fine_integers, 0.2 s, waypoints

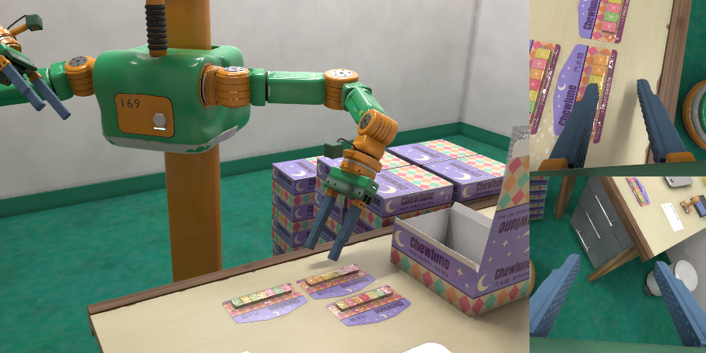R 308 -89 244, 18 76 -63, 89 14 43, 80. L 310 429 41, 51 -28 -82, -48 -88 0, 41. Camera 1120 576 495, -89 -28 -37, -30 95 0
30777,-8854,24383,-14887,-21070,-11472,8000,30985,42892,4140,27639,-7099,8796,4100

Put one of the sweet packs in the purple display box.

30734,-8841,24410,-14881,-21067,-11490,8000,30885,42854,4163,27638,-7094,8797,4100
